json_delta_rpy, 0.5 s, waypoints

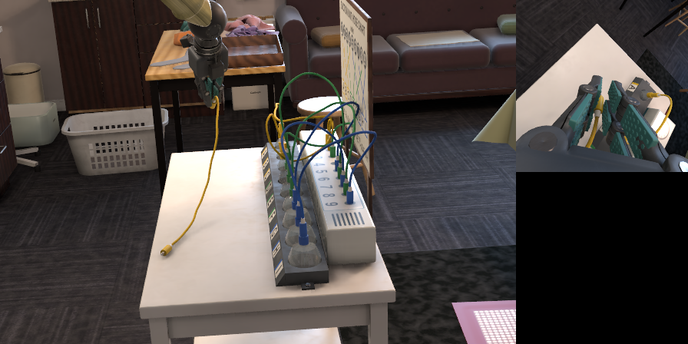R 830 80 1022, 11 51 -85, 98 11 19, 13. Base. Camera 303 -1840 1515, 30 90 -33, 94 -33 -6

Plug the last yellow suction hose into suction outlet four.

{"arm": {"position": {"x": 118.3, "y": -71.4, "z": 33.5}, "rotation": {"roll": -32.6, "pitch": -1.0, "yaw": 14.6}, "grip": 0.00}}
